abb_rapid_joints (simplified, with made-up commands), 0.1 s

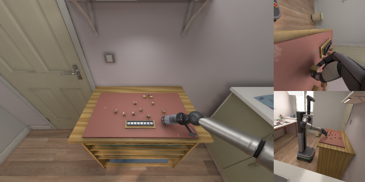R joints 93 76 69 110 -61 -31 -95, 489 -187 886, 57 5 -82, -8 100 0, 7, tips 12 25 105, 13 51 106, 5 37 61, -8 34 54. Torso joints 759. Base. Head 0 40. Camera 135 -2 1442, 77 0 -64, 0 -100 0
MoveAbsJ [93.3,76.3,68.8,110.4,-61.0,-31.0,-95.5], v10, fine, tool0;
g_MoveTo 6.6;
Set_thumb [12.4,24.7,104.9];
Set_index [12.9,51.4,105.7];
Set_middle [5.1,36.5,61.0];
Set_ring [-8.0,34.1,54.2];
Set_torso [759.5];
Set_base [0.0,0.0,0.0];
Set_head [0.0,40.1];

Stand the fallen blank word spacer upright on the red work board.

MoveAbsJ [93.6,76.4,68.9,110.4,-61.1,-31.2,-95.2], v20, fine, tool0;
g_MoveTo 11.1;
Set_thumb [12.8,21.1,104.9];
Set_index [12.4,55.5,105.7];
Set_middle [5.1,36.4,61.0];
Set_ring [-8.0,34.0,54.3];
Set_base [-0.1,0.0,0.0];
Set_head [0.1,40.1];
